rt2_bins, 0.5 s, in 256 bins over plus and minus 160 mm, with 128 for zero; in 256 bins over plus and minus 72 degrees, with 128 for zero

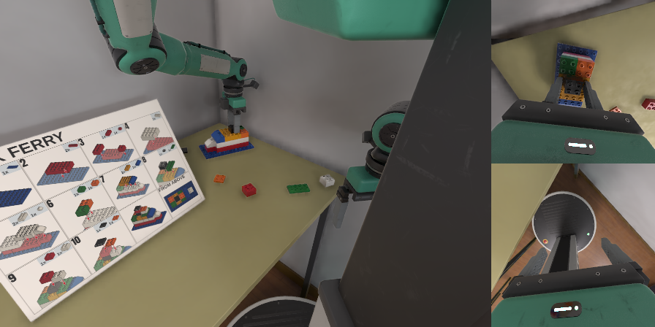R 125 -102 108, 0 0 -100, 0 -100 0, 110. L 640 127 81, -1 1 -100, -95 -31 1, 42. Base. Camera -204 190 491, 82 -11 -56, -12 -99 1

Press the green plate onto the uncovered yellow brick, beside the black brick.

0 128 128 128 128 128 128 0 125 126 155 128 128 132 71 128 128 128
